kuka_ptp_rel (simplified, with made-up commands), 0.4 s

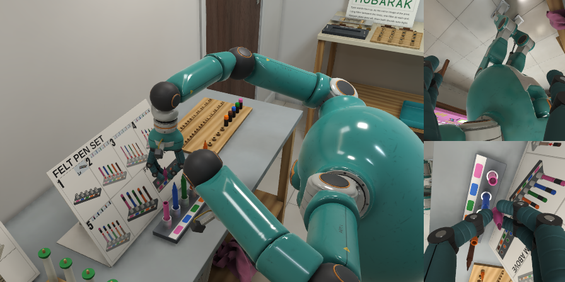R joints 142 20 -86 63 -66 89 -118, 504 133 187, 4 2 -100, 99 16 5, 4, tips 0 -10 145, 12 11 146, -12 12 146. L joints 122 120 -73 131 -39 104 -8, 248 320 210, -34 -24 -91, 60 -80 -1, 126, tips 0 75 145, 12 -74 147, -12 -74 147. Torso joints 373. Base. Camera 152 947 888, 22 -80 -56, -96 -27 0

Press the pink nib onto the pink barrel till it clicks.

R: PTP_REL {A1 -2.41, A2 -5.66, A3 -0.89, A4 -4.50, A5 -2.10, A6 -2.27, A7 -1.82}
R: GRIP(0.0)
R: SET_thumb({thumb_x 0.0, thumb_y -2.8, thumb_z 1.5})
R: SET_index({index_x 0.0, index_y 2.4, index_z 1.2})
R: SET_middle({middle_x 0.0, middle_y 2.1, middle_z 0.4})
L: PTP_REL {A1 -0.01, A2 0.09, A3 -0.03, A4 0.02, A5 -0.02, A6 0.01, A7 -0.09}
